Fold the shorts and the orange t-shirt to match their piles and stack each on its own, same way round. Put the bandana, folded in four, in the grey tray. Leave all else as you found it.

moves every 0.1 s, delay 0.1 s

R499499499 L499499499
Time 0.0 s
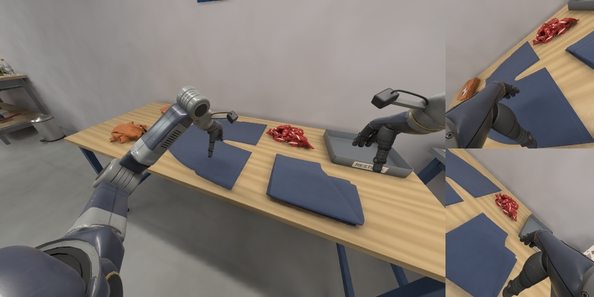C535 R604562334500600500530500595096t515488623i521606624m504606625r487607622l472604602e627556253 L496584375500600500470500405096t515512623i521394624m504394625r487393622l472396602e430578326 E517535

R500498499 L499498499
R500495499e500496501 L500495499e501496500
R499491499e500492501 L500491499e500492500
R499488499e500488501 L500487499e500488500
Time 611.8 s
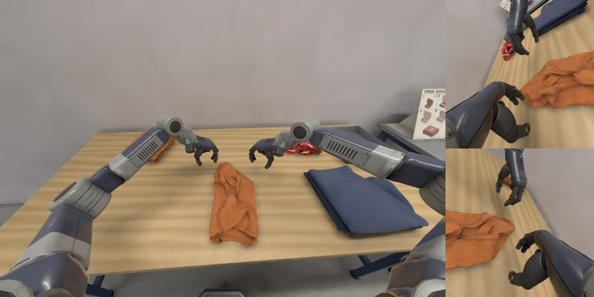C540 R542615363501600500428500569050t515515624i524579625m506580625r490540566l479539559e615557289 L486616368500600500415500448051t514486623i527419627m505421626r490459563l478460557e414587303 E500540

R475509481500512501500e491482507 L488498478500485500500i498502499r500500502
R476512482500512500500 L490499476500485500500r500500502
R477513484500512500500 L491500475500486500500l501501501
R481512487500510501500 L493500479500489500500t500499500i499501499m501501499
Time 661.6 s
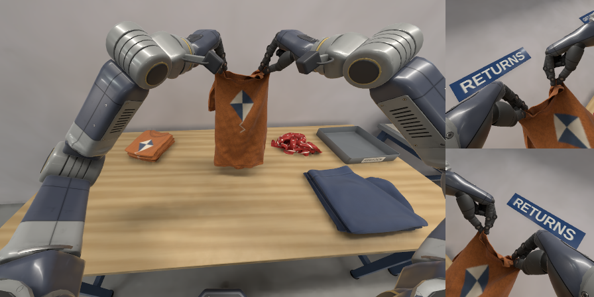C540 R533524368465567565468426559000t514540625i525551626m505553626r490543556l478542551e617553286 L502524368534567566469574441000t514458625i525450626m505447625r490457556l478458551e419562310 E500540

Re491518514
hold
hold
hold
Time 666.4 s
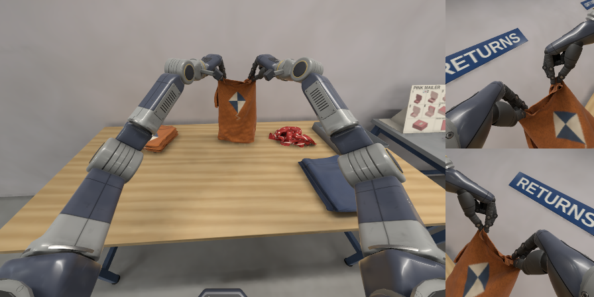C540 R535546419467571562466430562000t514541625i525551626m505553625r490543556l478542551e588564310 L502546419533571562466570437000t514458625i525450626m505447625r490457556l478458551e438565316 E500540

R499527474496499498500 L500528473496501502500
R499525475496499498500e517512488 L500526474496501502500
R499525476496499498500 L500525476496501502500
R500524476496499498500 L500524477496501502500e488515493
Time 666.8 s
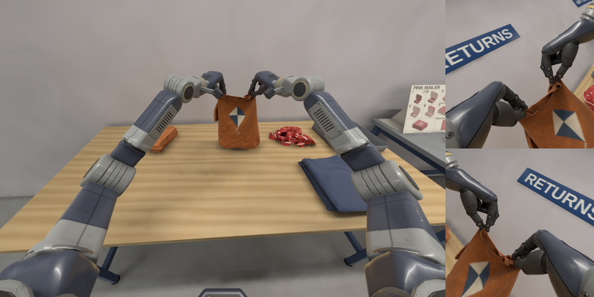C540 R535558408468575558463434566000t514541625i525551626m505553625r490543556l478542551e597572304 L502558408532575557463566434000t514458625i525450626m505447625r490457556l478458551e430576313 E500540

R500524476496499498500 L499524477496501502500
R499523476496499497500 L500523477496501502500
R499523476496499497500 L500523476496501503500
R499523476496499498500 L500523475496502503500
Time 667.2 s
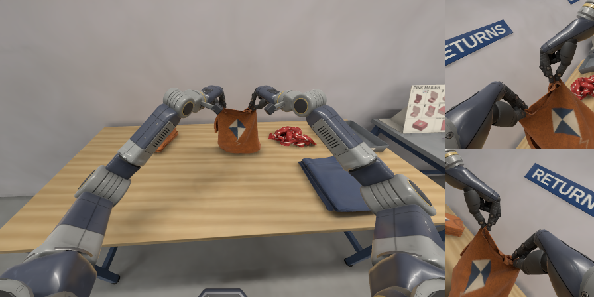C540 R535569398470579553460439569000t514541625i525551626m505553625r490543556l478542551e603578299 L503569398530579553461561431000t514458625i525450626m505447625r490457556l478458551e425583310 E500540

R499523476496499498500 L499523475496502502500
R499522475496499498500e509508488 L500523476496501502500
R499522475496499498500e509508487 L500522475496501502500
R499522474496499498500 L500521474496501502500
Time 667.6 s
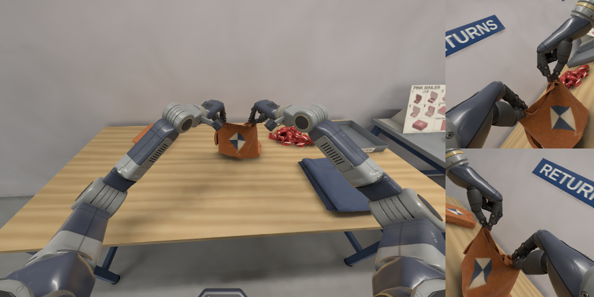C540 R535579388472583548458444572000t514541625i525551626m505553625r490543556l478542551e608584293 L503579388528583548457556429000t514458625i525450626m505447625r490457556l478458551e422590306 E500540

R499522474496498497500 L500521474496501503500e492511491
R500521474496499497500 L500522474496501503500e492510491
R499520475496499498500 L499521475496501502500
R499516479497499498500 L499516479497501502500
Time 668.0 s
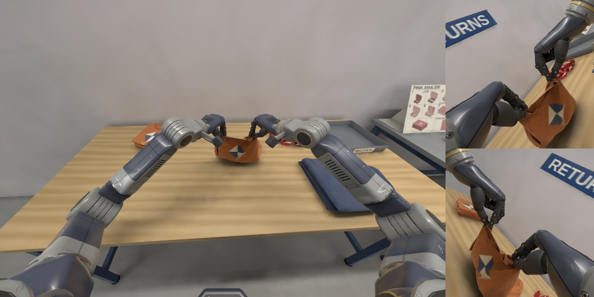C540 R535589377474587543455450574000t514541625i525551626m505553625r490543556l478542551e611589286 L503589377526587543455550426000t514458625i525450626m505447625r490457556l478458551e419596301 E500540

R499511484497499498500 L500511484
R500505491 L500505491499500501500
hold
L500500499499501500500
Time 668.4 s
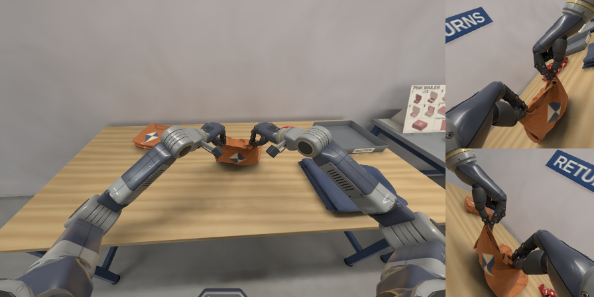C540 R535593371475588540453453575000t514541625i525551626m505553625r490543556l478542551e612592283 L502593372525588541453547425000t514458625i525450626m505447625r490457556l478458551e417600298 E500540

hold
L499499499500500500500
hold
hold
L500499499
